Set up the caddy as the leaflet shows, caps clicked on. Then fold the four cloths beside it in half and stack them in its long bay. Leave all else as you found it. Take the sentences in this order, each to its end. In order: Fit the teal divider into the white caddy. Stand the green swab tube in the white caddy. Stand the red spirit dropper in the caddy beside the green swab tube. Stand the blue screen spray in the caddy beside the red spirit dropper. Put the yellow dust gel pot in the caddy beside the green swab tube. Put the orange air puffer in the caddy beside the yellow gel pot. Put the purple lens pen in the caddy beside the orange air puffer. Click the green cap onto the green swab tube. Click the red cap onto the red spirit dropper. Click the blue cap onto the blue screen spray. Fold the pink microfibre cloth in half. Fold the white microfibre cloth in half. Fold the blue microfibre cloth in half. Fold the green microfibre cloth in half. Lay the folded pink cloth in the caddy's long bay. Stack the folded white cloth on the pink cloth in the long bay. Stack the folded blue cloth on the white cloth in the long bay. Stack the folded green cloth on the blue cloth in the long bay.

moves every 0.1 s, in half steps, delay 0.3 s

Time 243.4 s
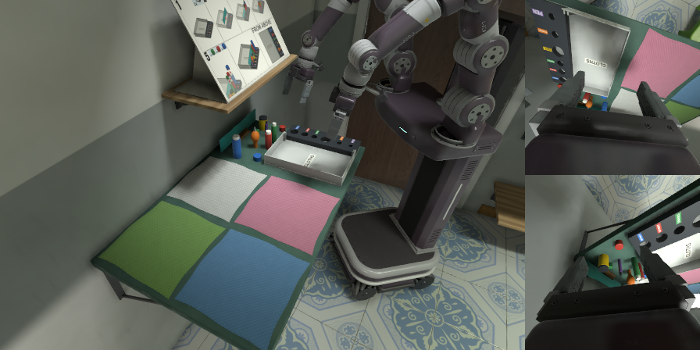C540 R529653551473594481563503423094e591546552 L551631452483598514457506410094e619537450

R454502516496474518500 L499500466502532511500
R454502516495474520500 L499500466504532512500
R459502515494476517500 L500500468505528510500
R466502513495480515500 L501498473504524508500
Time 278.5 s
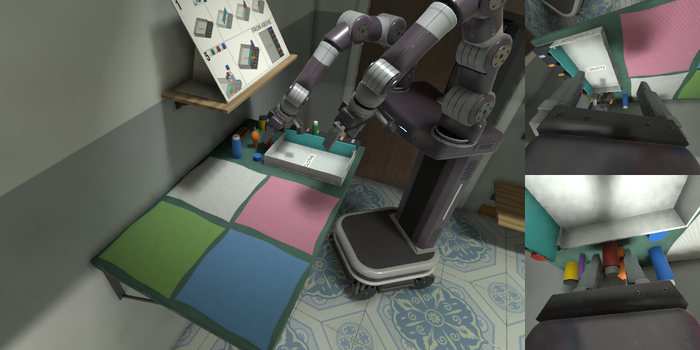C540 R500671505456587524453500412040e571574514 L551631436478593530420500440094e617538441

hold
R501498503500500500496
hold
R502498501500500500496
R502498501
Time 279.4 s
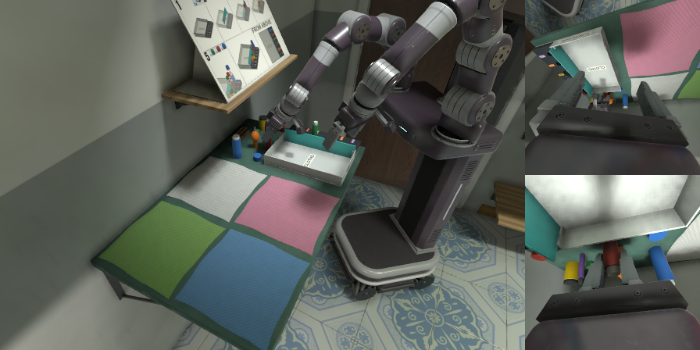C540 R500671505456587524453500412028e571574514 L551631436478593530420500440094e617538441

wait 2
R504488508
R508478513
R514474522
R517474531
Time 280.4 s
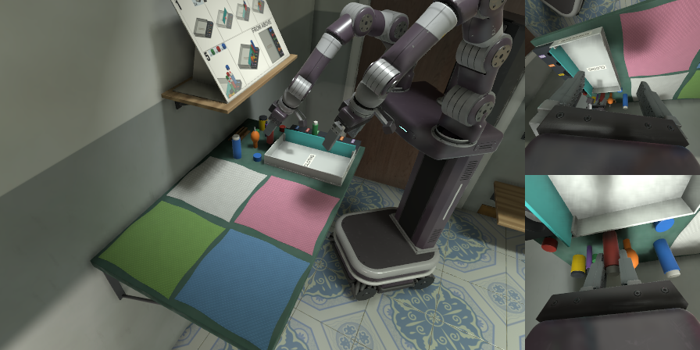C540 R504666511456587524453500412026e575567519 L551631436478593530420500440094e617538441

R533486556
R535488550
R539490535
R546492514
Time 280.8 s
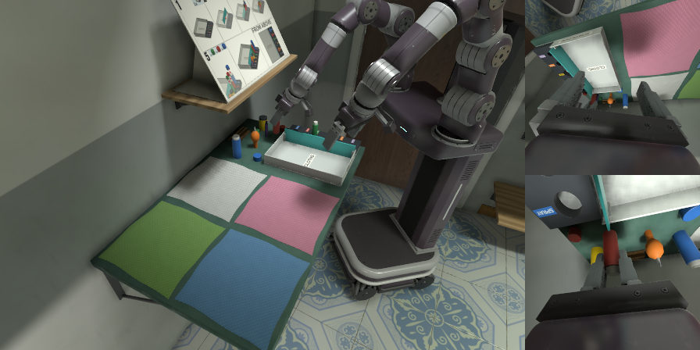C540 R510663522456587523453500412026e578562525 L551631436478593530420500440094e617538441

R553494493
R557496477e532486488
R559500470500500500500e529488485
R559504470e527490484
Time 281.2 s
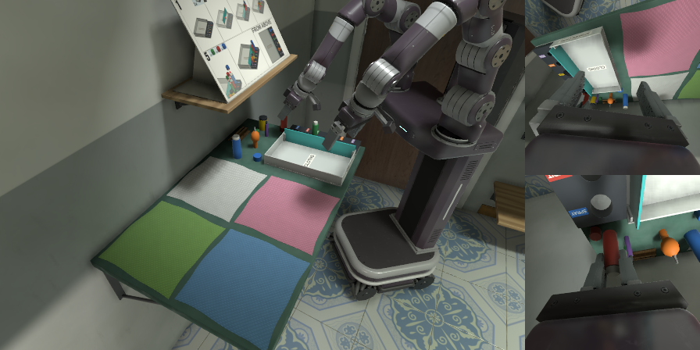C540 R520661527456587523453500412026e586556529 L551631436478593530420500440094e617538441

R555508470
R549508475
R541506480
R531504485
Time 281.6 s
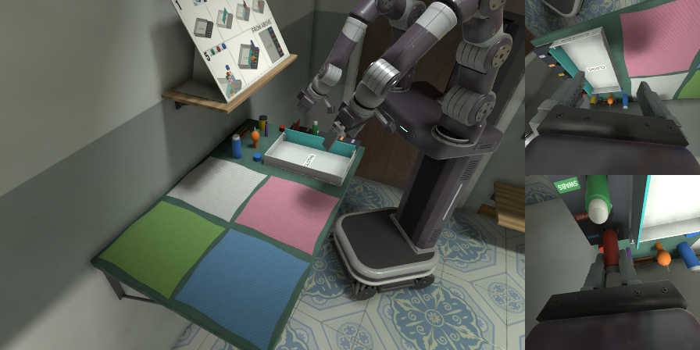C540 R531661522456586524453500412026e591554527 L551631436478593530420500440094e617538441

R518502491
hold
hold
hold
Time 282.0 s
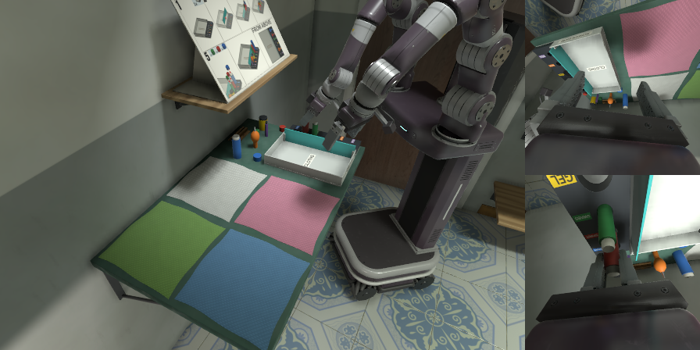C540 R538663518456586524453500412026e596554524 L551631436478593530420500440094e617538441

R502500501
R502504501
R502508501
R502510501
R502498501
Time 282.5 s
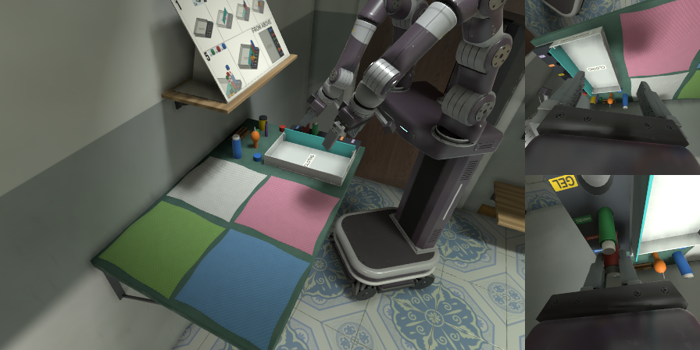C540 R538663518456587524453500412026e596554524 L551631436477593530420500440094e617538441

hold
hold
hold
hold
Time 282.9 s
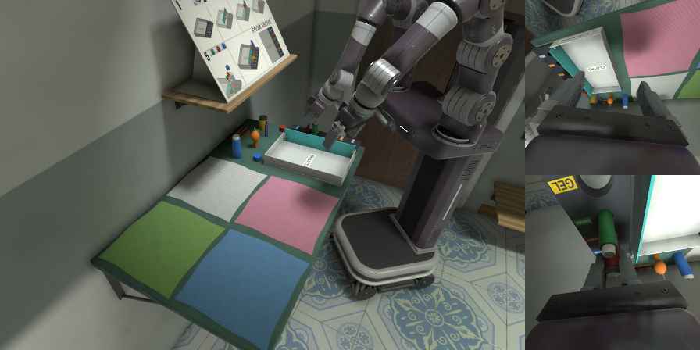C540 R539664518456587524453500412026e596555524 L551631436477593530420500440094e617538441

hold
L502498501500500500460
R501498503 L502498501500500500460
R499498504 L502498501500500500460
R499502504 L501498503500500500460
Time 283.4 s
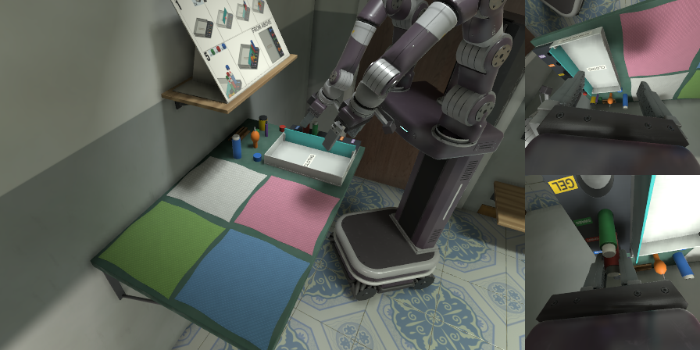C540 R538664518456587524453500412026e596555524 L551631436478593530420500440094e617538441

R499506502 L501498503500500500461
R501508503
R501508503
R502508501
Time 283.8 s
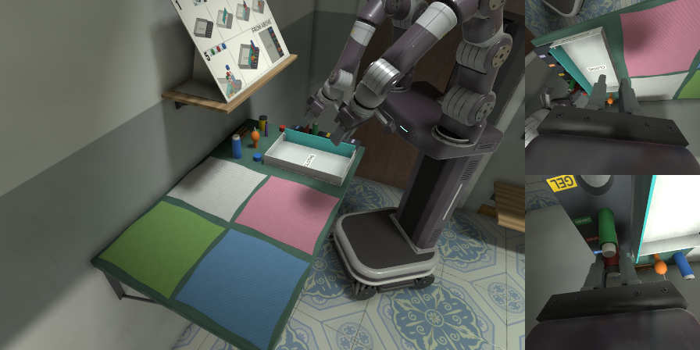C540 R538664518456587523453500412026e595555524 L551631436478593530420500440015e617538441

R502508501
R502508501
R501508503
R502508501
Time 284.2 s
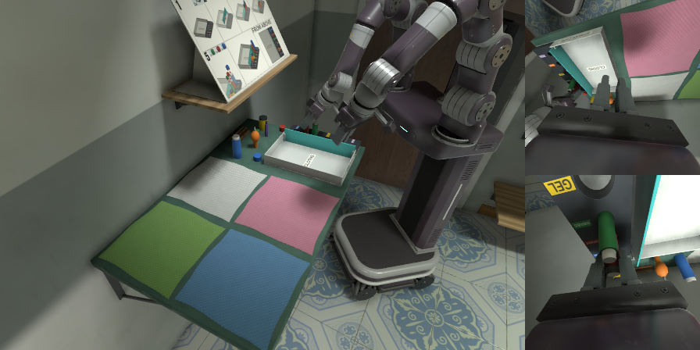C540 R538667518456587524453500412026e594557523 L551631436478593530420500440015e617538441

R502508501
R502508501
R501508503
hold
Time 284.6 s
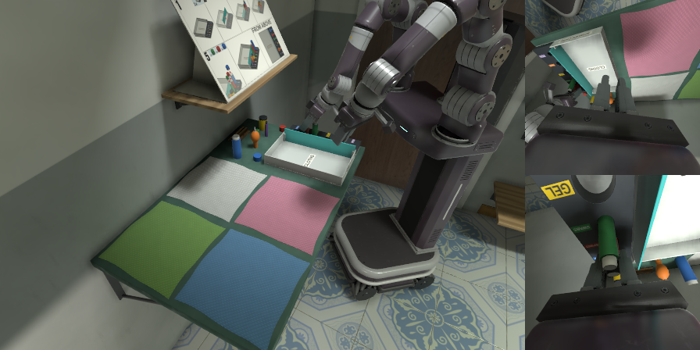C540 R538668518456587524453500412026e594558523 L551631436478593530420500440015e617538441

R502498501
hold
hold
hold
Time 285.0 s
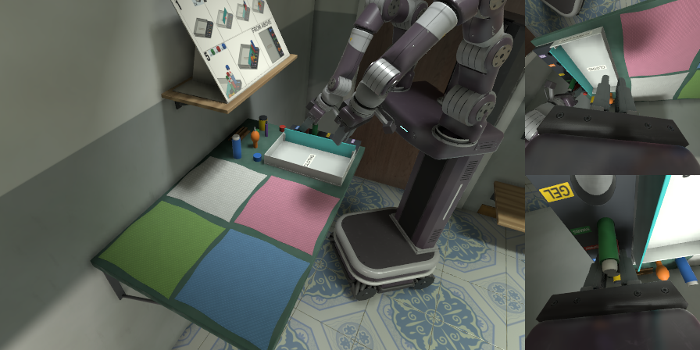C540 R538669518456587524453500412026e593559523 L551631436478593530420500440015e617538441

hold
hold
R501498503500500500520
hold
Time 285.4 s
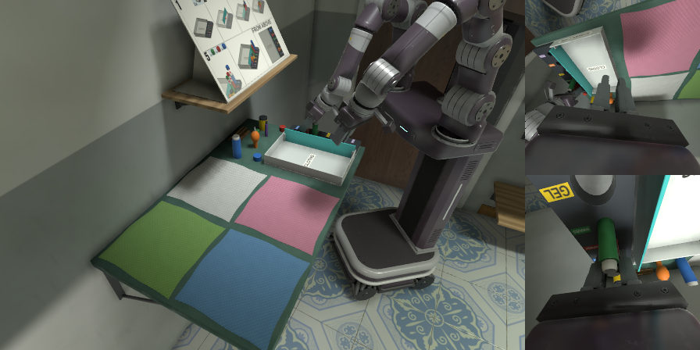C540 R538669518456587524453500412026e593559523 L551631436478593530420500440015e617538441

hold
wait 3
R501484503499500502500
R499468502501500504500
R495456502
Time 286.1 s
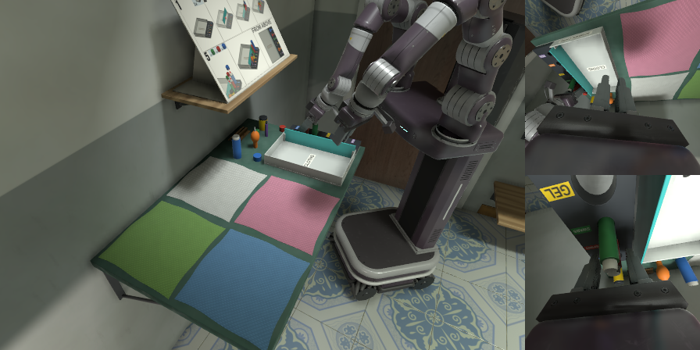C540 R538669518456587524453500412046e593559523 L551631436478593530420500440015e617538441

R490450499503500503500
R476454490502498505500
R461464478502496507500
R446476466502494507500
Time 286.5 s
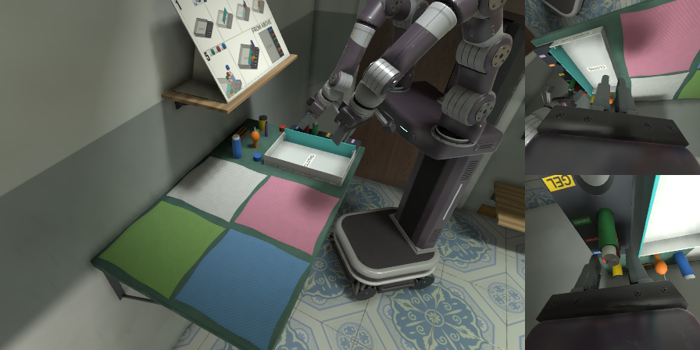C540 R537662518454586524453499412046e597554525 L551631436478593530420500440015e617538441

R438486459504492506500
R437490457504492506500
R437492455502490507500
R435492454501490509500
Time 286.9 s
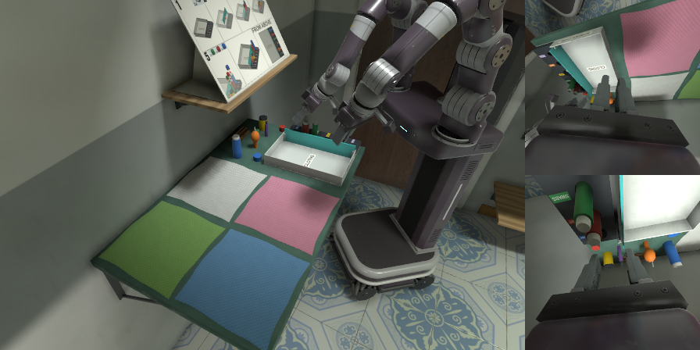C540 R527656513450583524456499410046e593555522 L551631436478593530420500440015e617538441

R435490456501490509500
R435490456502490507500
R435492456502492507500
R433496460502492507500
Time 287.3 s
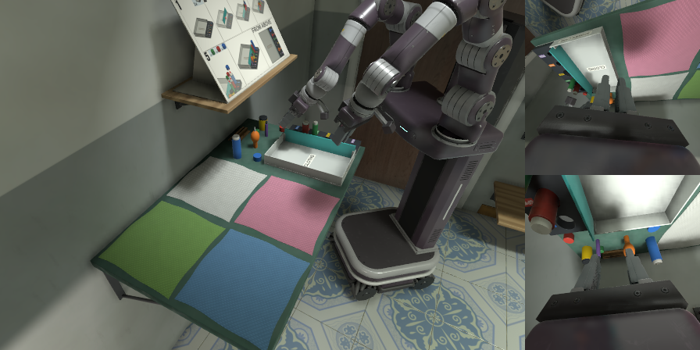C540 R515655504445581523461500408046e588558518 L551631436478593530420500440015e617538441

R431500466502490507500
R431506474502490507500
R429512480500492506500
R431514485500492506500
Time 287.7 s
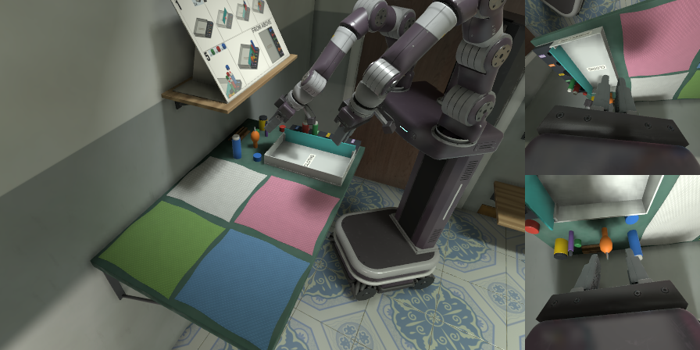C540 R501654495441578521467500406046e581565513 L551631436478593530420500440015e617538441

R439514487500492506500
R452512492
R466508495499496502500
R482502498
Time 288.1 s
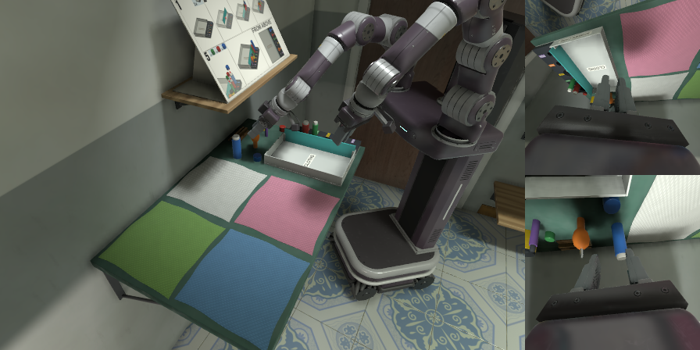C540 R484656489437575518473500404046e571577509 L551631436478593530420500440015e617538441

R494498500499498502500
hold
hold
R499504504
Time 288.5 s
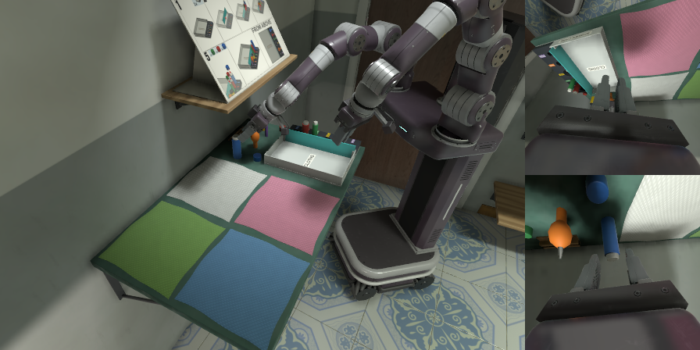C540 R477658488436575516475500403046e568581509 L551631436478593530420500440015e617538441

R494508504
R487512506
R483516507501500503500
R480520508
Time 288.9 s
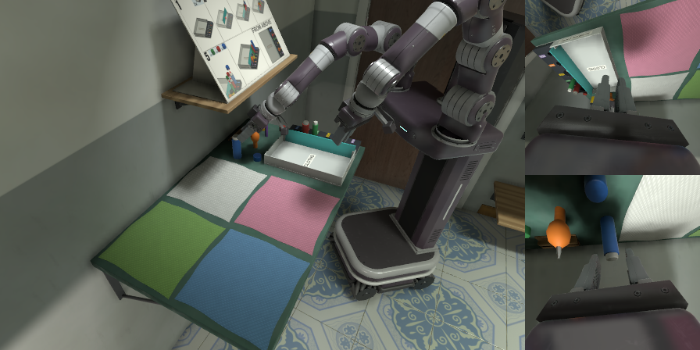C540 R477659488435574516475499403046e568582509 L551631436478593530420500440015e617538441

R481520506
R483520507
R485518507
R487514506
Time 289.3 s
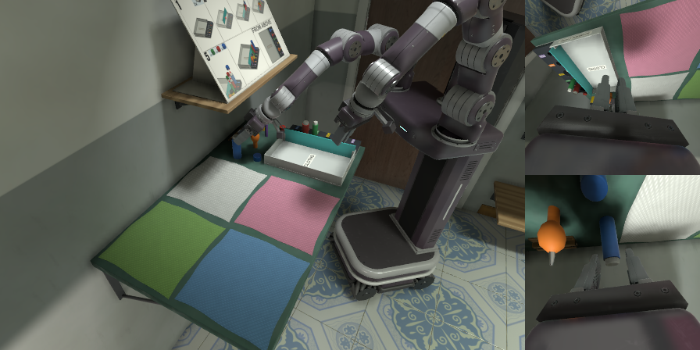C540 R473663489435574517475500403046e564588509 L551631436478593530420500440015e617538441

R490510503
hold
hold
hold
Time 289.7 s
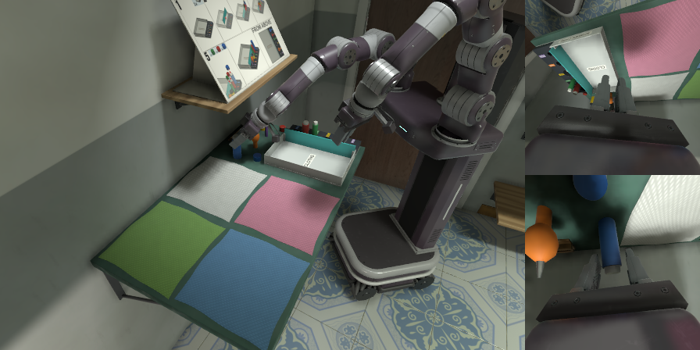C540 R470667490435574517475500403046e563592509 L551631436478593530420500440015e617538441

R501498503
R501498503500500500496
hold
R502498501500500500496
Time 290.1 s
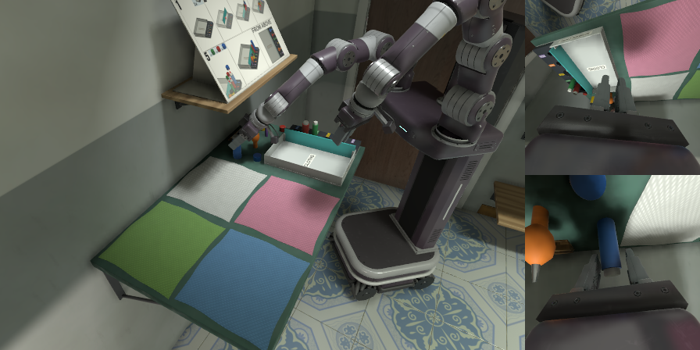C540 R469667490434574517475500403046e562594509 L551631436478593530420500440015e617538441

hold
R504498501500500500496
hold
R501498503500500500496
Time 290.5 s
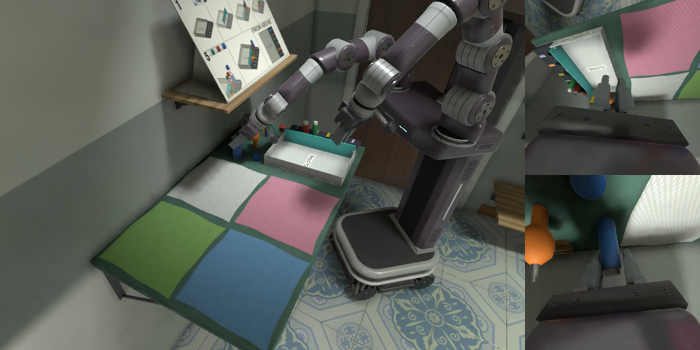C540 R469667490435574517475500403038e562594509 L551631436478593530420500440015e617538441

hold
R501498503500500500496
hold
hold
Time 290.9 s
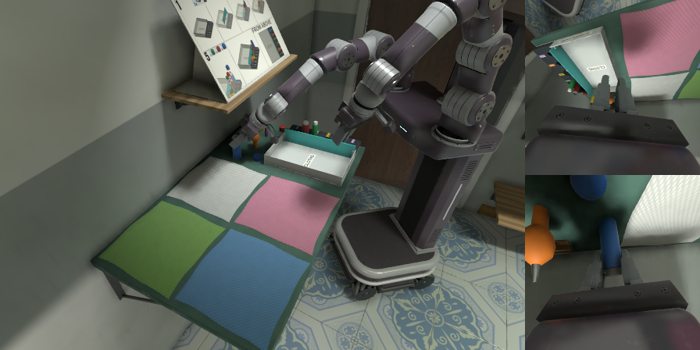C540 R469668490435574517475500403032e562594509 L551631436478593530420500440015e617538441

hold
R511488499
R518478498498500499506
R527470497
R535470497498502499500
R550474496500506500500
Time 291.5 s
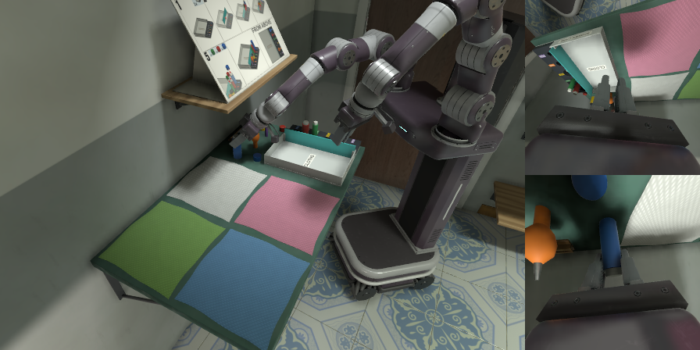C540 R470666490435574517476500403031e563593509 L551631436478593530420500440015e617538441

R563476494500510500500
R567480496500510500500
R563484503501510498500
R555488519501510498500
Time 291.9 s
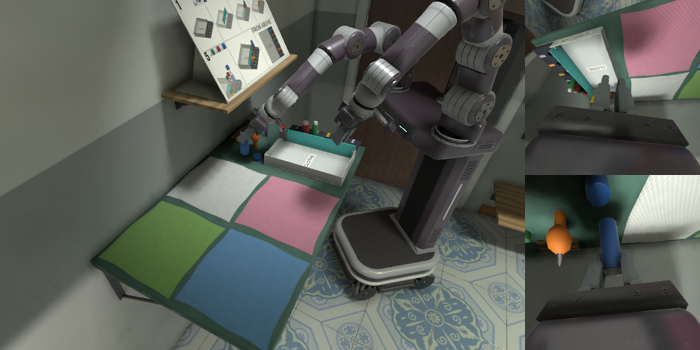C540 R478661489435574517473499404031e567584509 L551631436478593530420500440015e617538441

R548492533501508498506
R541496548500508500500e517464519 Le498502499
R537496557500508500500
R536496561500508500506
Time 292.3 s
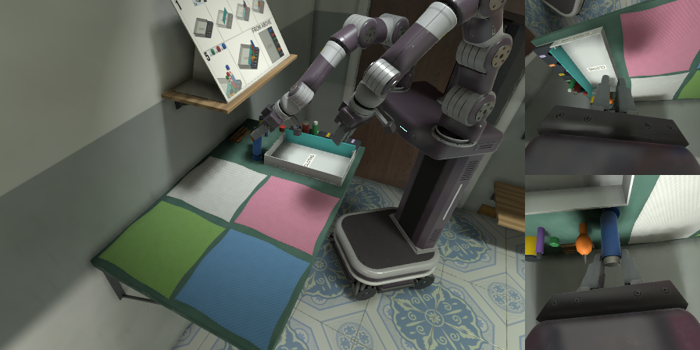C540 R492658492437574522466499406031e576574510 L551631436478593530420500440015e617538441

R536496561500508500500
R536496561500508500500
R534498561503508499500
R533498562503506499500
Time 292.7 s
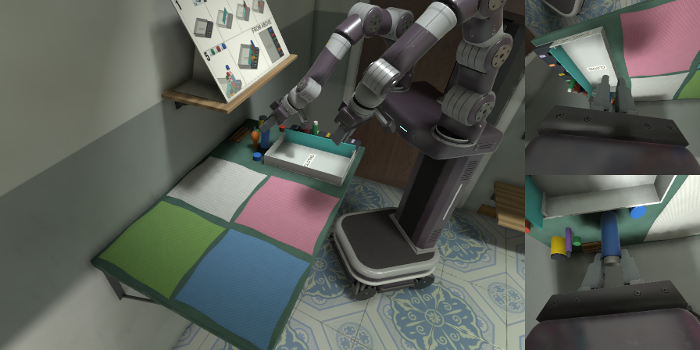C540 R498657502438574524462499407031e578568514 L551631436478593530420500440015e617538441

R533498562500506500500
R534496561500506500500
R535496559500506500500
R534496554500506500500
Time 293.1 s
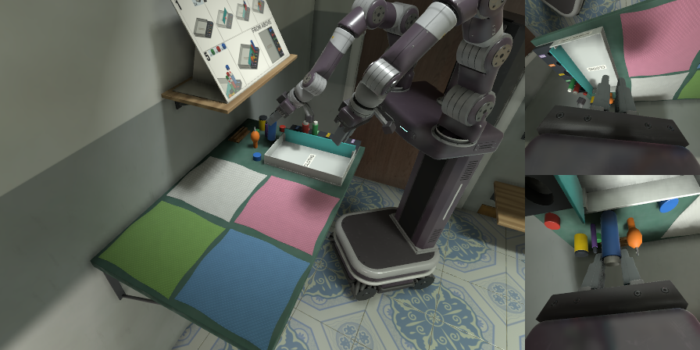C540 R505657515439574528458499409031e582564520 L551631436478593530420500440015e617538441

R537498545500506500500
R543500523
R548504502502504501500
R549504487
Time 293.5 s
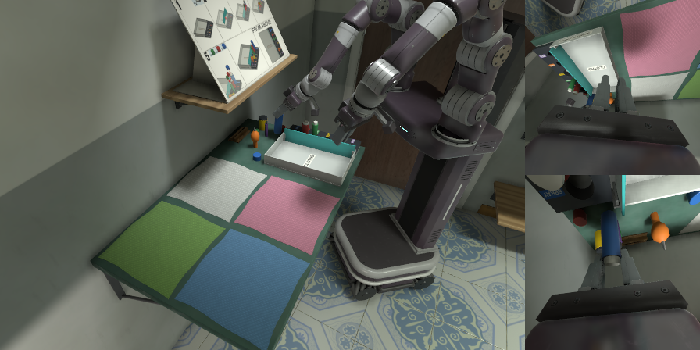C540 R512657527440574529455499411031e587560526 L551631436478593530420500440015e617538441

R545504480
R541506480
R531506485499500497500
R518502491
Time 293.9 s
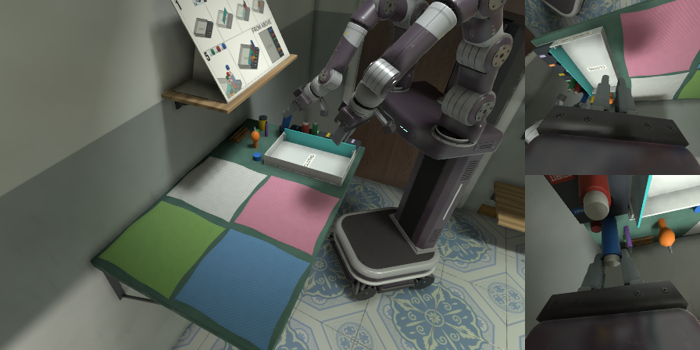C540 R523657526440573532453499412031e594559526 L551631436478593530420500440015e617538441

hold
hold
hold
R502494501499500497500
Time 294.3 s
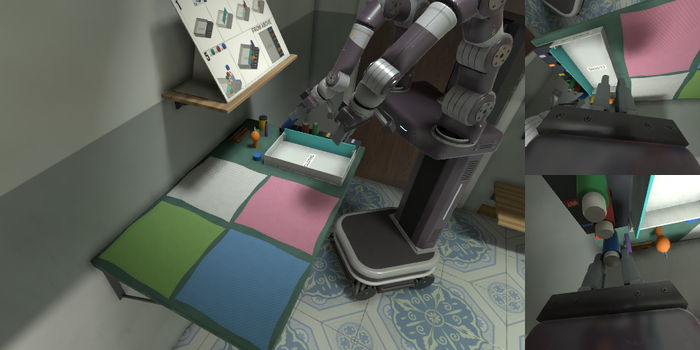C540 R527658524441574531453499412031e596558525 L551631436478593530420500440015e617538441

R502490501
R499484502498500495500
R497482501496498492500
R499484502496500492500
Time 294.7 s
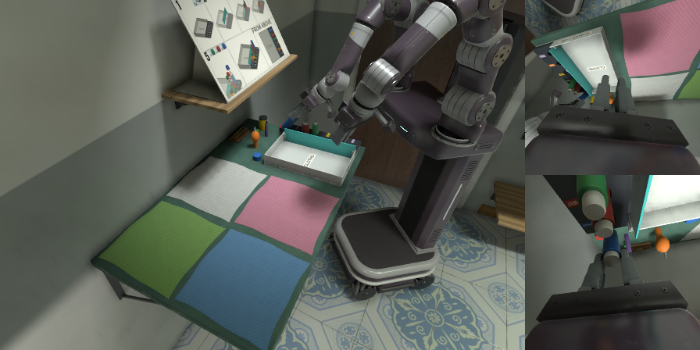C540 R527658524442575531453500412031e596558526 L551631436478593530420500440015e617538441

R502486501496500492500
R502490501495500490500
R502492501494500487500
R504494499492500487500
